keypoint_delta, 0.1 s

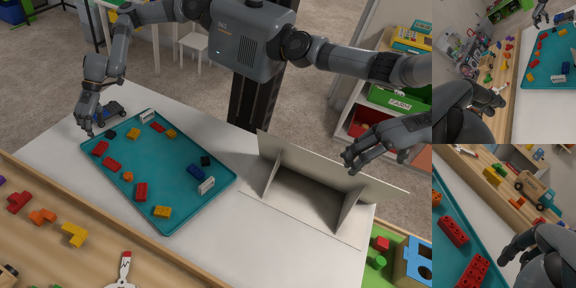R -372 762 767, 0 100 -3, -28 -2 -96, 33, tips 17 12 124, 27 80 125, 6 44 75, -13 40 67. L 371 446 405, 0 100 0, 100 0 4, 96, tips 17 13 122, 29 -106 123, 6 -107 125, -18 -107 121. Base. Camera 1607, 6 72 69, 100 -8 0

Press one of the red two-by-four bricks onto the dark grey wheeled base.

R507500483501500493492500506t500500500i501500500m500500499r500500499 L500500500 B500500500
